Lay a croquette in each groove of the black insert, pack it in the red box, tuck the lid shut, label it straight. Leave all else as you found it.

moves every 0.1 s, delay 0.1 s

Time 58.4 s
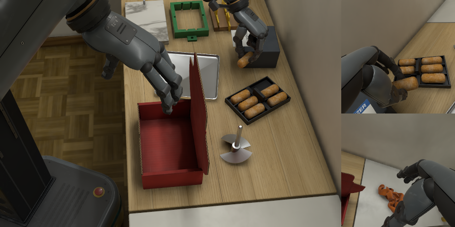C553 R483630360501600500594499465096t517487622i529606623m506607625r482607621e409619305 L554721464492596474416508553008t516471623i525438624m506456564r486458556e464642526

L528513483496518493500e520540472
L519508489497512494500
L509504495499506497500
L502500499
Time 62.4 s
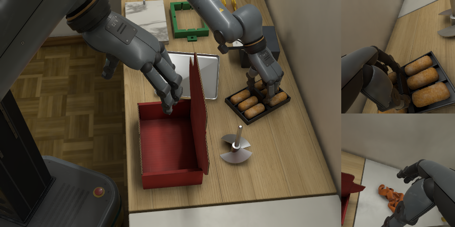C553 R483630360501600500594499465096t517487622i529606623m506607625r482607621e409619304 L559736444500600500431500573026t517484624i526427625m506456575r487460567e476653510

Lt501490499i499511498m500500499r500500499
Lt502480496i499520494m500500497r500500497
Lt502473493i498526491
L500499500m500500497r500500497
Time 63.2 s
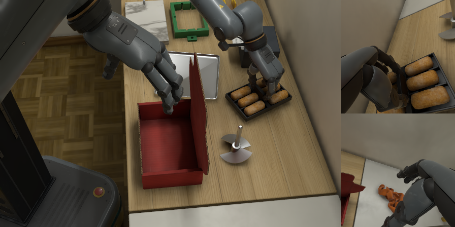C553 R483630360501600500594500465096t517487622i529606623m506607625r482607621e409619304 L559731444500600500431500573023t514482623i526429625m506456569r487460561e475650512

L500465500t507473493m500500497r500500497e500481506
L499464499e499482506
L499467499e499485505
L499472500m500500497r500499499
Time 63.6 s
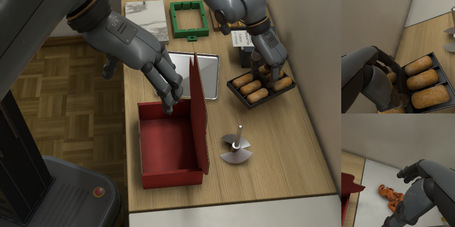C553 R483630360501600500594500465096t517487622i529606623m506607625r482607621e409618304 L559718444501600500431500573023t515482623i526429625m506456566r487460558e475644514

L499479501
L500485500
L500492500m500499499r500499499
hold
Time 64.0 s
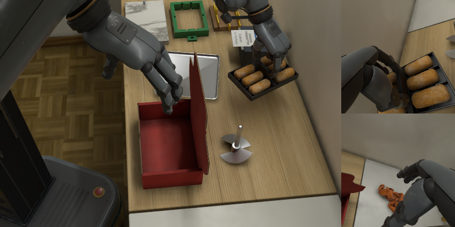C553 R483630360501600500594500465096t517487622i529606623m506607625r482607621e409619305 L559710444500600500431500573023t515482623i526429625m506456564r487459558e474640515

hold
B499500501
B491500505
B477500514
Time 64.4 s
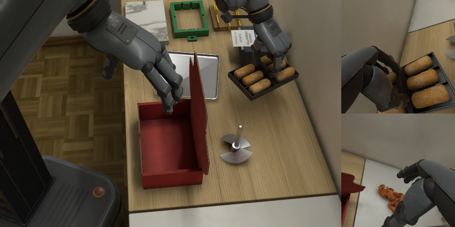C553 R483630360500600501594500465096t517487622i529606623m506607625r482607621e408619305 L558710445500600500431500572023t515482623i526429625m506455563r487458557e473640516

B462499524
L494494505 B452498532
B447498533
L493495503 B449499529
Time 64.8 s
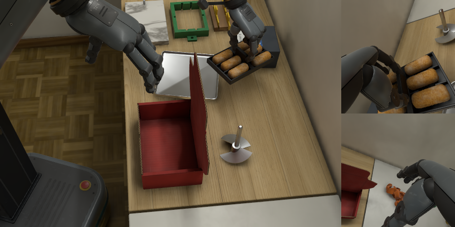C553 R472630374500600501596500472096t517487622i529606623m506607625r482607621e403619312 L542711464500600501426499567023t515482623i526429625m506455563r487458557e454640527

B457499523
B472500516
L507504495 B488500507
L506504497500501501500
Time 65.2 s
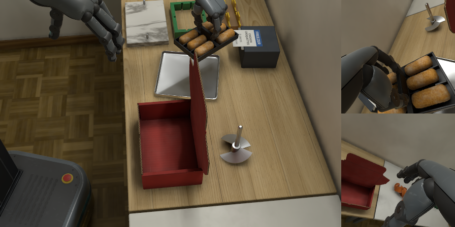C553 R458629386501600500598499478096t517487622i529606623m506607625r482607621e394619320 L521709480501600500422501562023t515482623i526429625m506455563r487458557e428640538

hold
hold
Lt507473493i498527491r500499500
hold
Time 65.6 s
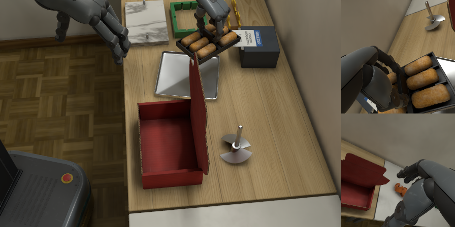C553 R459630385501600500598500478096t517487622i529606623m506607625r482607621e394619320 L523710479500600500422500563023t516482623i526429625m506455563r487458557e429640538

hold
hold
L495500500500497500500
L488500499500494500500
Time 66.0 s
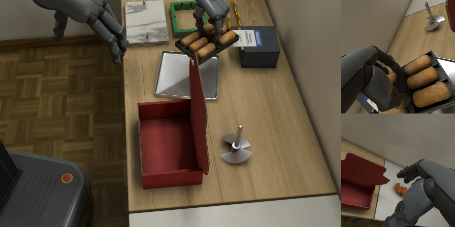C553 R459630385501600500598500478096t517487622i529606623m506607625r482607621e394619320 L523710479500600500422500562023t517482623i526429625m506455563r486457557e429640538

L481500499500491500500
L476499498500489500500
L471500498500486500500
L468502497500484500500
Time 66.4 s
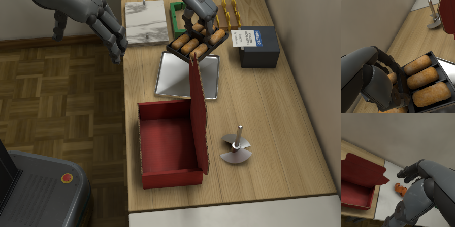C553 R459630385501600501598500478096t517487622i529606623m506607625r482607621e394619320 L512711479500600500412500548023t517482623i526429625m506455563r486457557e422638544

L465502494500483500500
L464501492500482501500
L466501488500481501500t504473493
L470501483500481500500
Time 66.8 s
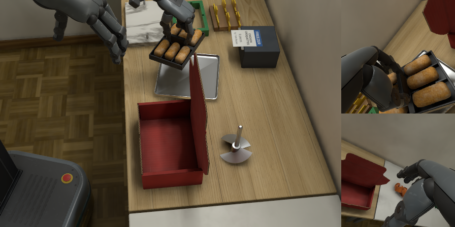C553 R459630385501600500598500478096t517487622i529606623m506607625r482607621e394619320 L498711476500600500403500526023t517482623i526429625m506455563r486457557e417638547

L473502475500481500500
L476502469500481500500
L481501462500482500500e525526477
L485501456500482501500e531530467
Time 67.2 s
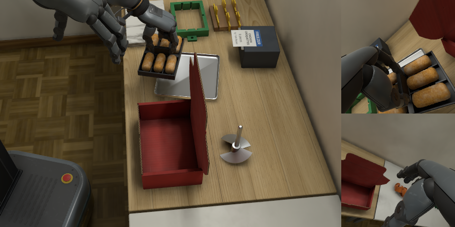C553 R459630385501600500598500478096t517487622i529606623m506607625r482607621e394619320 L487712464500600500400500497023t517482623i526429625m506455563r486457557e420645545

L491501451500486501500e533529459
L497501449500492500500e530526455
L502500447500494500500e528521451
L505501446500495500500e526515447
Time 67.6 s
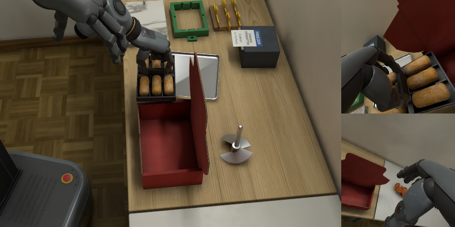C553 R459630385501600500598500478096t517487622i529606623m506607625r482607621e394619320 L484713443500600500402500479023t517482623i526429625m506455563r486457557e433657528

L508500446500496500500
L509500448500497500500
L509500451
L509500455
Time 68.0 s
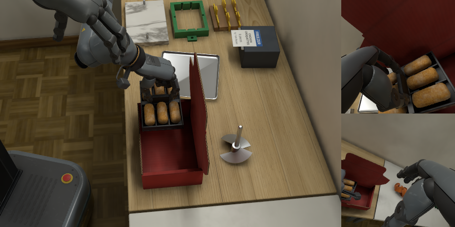C553 R459630385501600500598500478096t517487622i529606623m506607625r482607621e394619320 L488713420500600500404500473023t517482623i526429625m506455563r486457557e443663505

L508499462499500500500
L507499470e504496469
L506499478
L504499485
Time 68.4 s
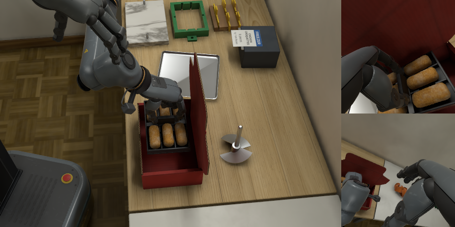C553 R459630385501600500598499478096t517487622i529606623m506607625r482607621e394619320 L492714404499600500404500473023t517482623i526429625m506455563r486457557e445663487

L502499493
hold
hold
hold
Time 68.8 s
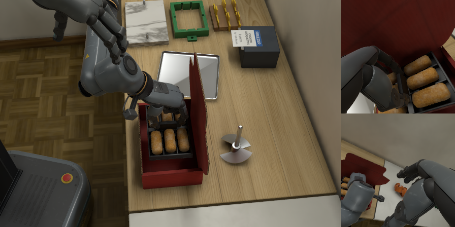C553 R459630385501600500598500478096t517487622i529606623m506607625r482607621e394619320 L493714401500600500404500473023t517482623i526429625m506455563r486457557e446662483

L500506501
L501514501500499500500
L501521501
L501525501
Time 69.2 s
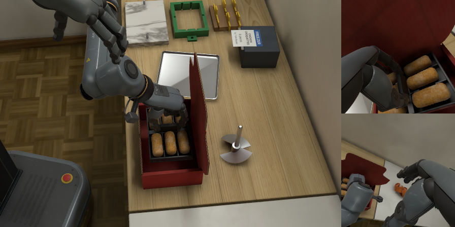C553 R459630385501600501598500478096t517487622i529606623m506607625r482607621e394619320 L493718401500600500404500472023t517482623i526429625m506455563r486457557e445664483

L501528501
L500527501e496507497
L499522500
L500517500t503479496i498520494
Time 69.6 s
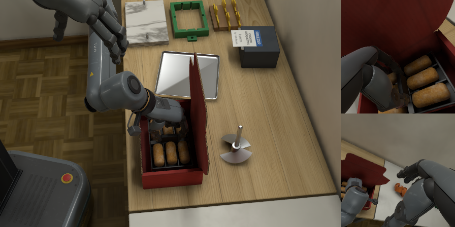C553 R459630385501600501598500478096t517487622i529606623m506607625r482607621e394619320 L493730402500600500404500473023t517482623i526429625m506455563r486457557e443668482

L500513501t501493499i499507499
L500509501t500501500i500499500
L499505500t500501500i500499500
Lt500501500i500498500
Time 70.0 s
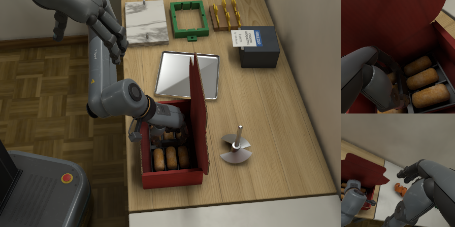C553 R459630385501600500598499478096t517487622i529606623m506607625r482607621e394618320 L493735402500600500404500473026t516484623i526427625m506455563r486457557e442670481

Lt501502500i500498500
Lt501505500i501494500m500500502r500501501
Lt501504500i501494500m500501506r500501505
Lt500502500i500496500m500502507r500503507
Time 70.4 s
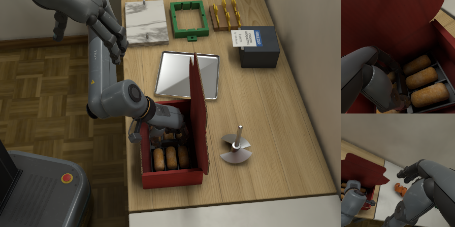C553 R459630385501600501598500478096t517487622i529606623m506607625r482607621e394618320 L493736402500600500404500473032t517488624i526422625m506456565r487458558e442670481

L500496500t500499500m500501507r500502507
L500488500m500500506r500501505
L499477501r500500503
L498466501r500500502e508487506
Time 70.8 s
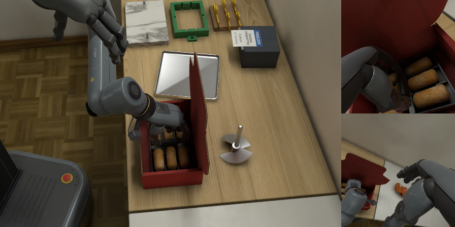C553 R459630385501600501598500478096t517487622i529606623m506607625r482607621e394618320 L493732402500600500404500473032t517487623i527420625m506457573r487460565e442670481

L496458504502500499500m500500501e509483507
L491453508505502498500e508482509
L487452514509504497500e508481510
L483456519512505496500e507481511
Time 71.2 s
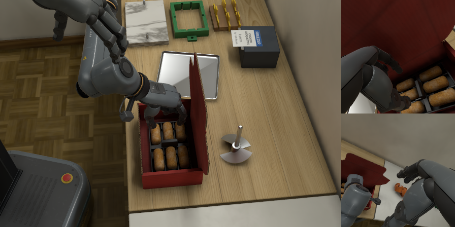C553 R459630385501600501598499478096t517487622i529606623m506607625r482607621e394619320 L490711405503600506403505476032t517487624i527420625m506457574r487460566e446661486

L482459521513505496500e506482511
L483464521512504496500e505483510
L485470517510503497500e505482507
L489478512508503498500e505480505
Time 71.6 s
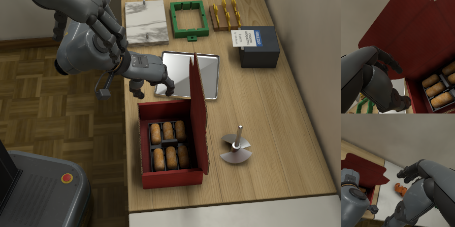C553 R459630385501600501598500478096t517487622i529606623m506607625r482607621e394619320 L484697414510597521402513483032t517487624i527420625m506457574r487460566e448656490

L494486508505502499500e504481503
L497494504
L499499501501500500500
L500501500
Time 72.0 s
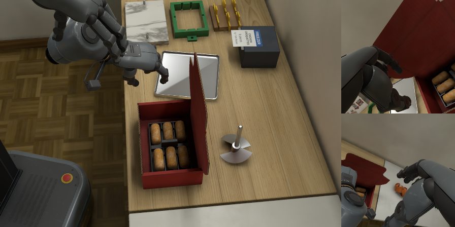C553 R459630385501600501598499478096t517487622i529606623m506607625r482607621e394619320 L481692417512596526402516486032t517487624i527420625m506457574r487460566e449649492

hold
Lm500500501
Lt500505501i501494501m500499509r500501503
Lt500513501i501485501m500494527r500501519
Lt500521500i502481500m500461546r499479546
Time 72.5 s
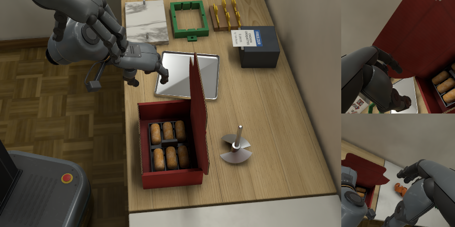C553 R459630385501600501598500478096t517487622i529606623m506607625r482607621e394619320 L481692417512596527402516486033t517487624i527419626m506457576r487460567e449649492

Lt500521497i502482498m500440540r496445551
Li501487497m500444522r495439536
Lm500471504r496451511
Lm500488500r498480499
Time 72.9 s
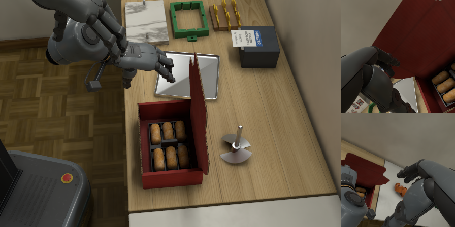C553 R459630385501600501598499478096t517487622i529606623m506607625r482607621e394619320 L481692417512596527402516486096t517511622i529396624m506400625r483409623e449649492

Lr499490498
R500501500 L500501500t500501500
R500506500e500506500 L500506500e500506500
R500514500e500515500 L499514500e500514500
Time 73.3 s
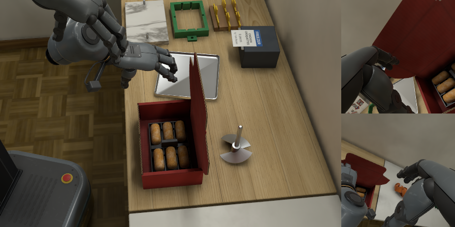C553 R459630385501600501598499478096t517487622i529606623m506607625r482607621e394620320 L481692417512596527402516486096t517513621i529394624m506393625r482394621e449650492

R500522500e500521500 L500522500e500520500
R500526500e499523499 L501525500e500522500
R500525500e499523499 L500525500e500523500
R500522500e500522500 L499523500e500523500
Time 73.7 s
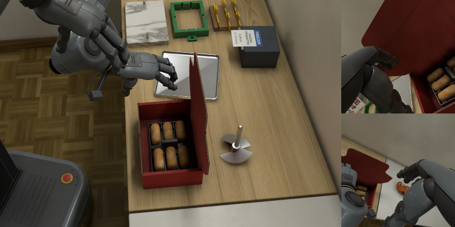C553 R459639385501600501598499478096t517487622i529606623m506607625r482607621e393627320 L481701417512596527402516486096t517513622i529394624m506393625r482393621e449657492

R500519500e501521501 L499519500e500521500
R499513500e501518501 L500513500e500517500
hold
hold
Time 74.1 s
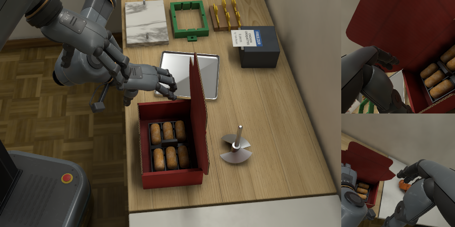C553 R459647385501600501598500478096t517487622i529606623m506607625r482607621e394636320 L481709416512596527402516486096t517513622i529394624m506393625r482393621e449666492

hold
hold
hold
R501501500
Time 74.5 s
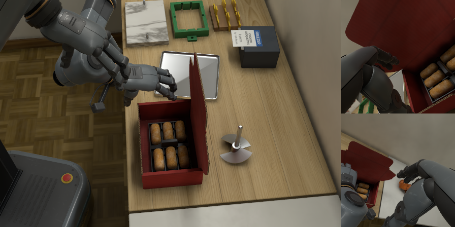C553 R459647385501600501598499478096t517487622i529606623m506607625r482607621e394636320 L481709417512596527402516486096t517513622i529394624m506393625r482393621e449666492

hold
hold
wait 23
R500500501501500500500
R500502503503500501500
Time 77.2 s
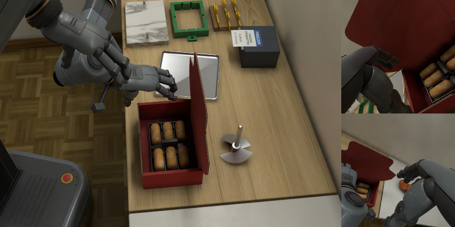C553 R459647385501600501598500478096t517487622i529606623m506607625r482607621e394636320 L481709416512596527402516486096t517513622i529394624m506393625r482393621e449666492

R499505505506500503500
R499507508509501504500e499504499
R499509511512502506500e499505498
R499509513516502507500e499507498
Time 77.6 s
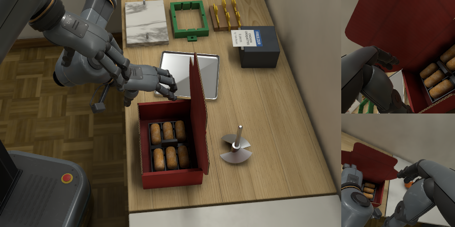C553 R459649388497600509597505478096t517487622i529606623m506607625r482607621e394638320 L481709416512596527402516486096t517513622i529394624m506393625r482393621e449666492

R499509516520503509500e499511497
R499509517523505511500e498511497
R500506519526507513500e498512497
R501503519530509515500e497516496
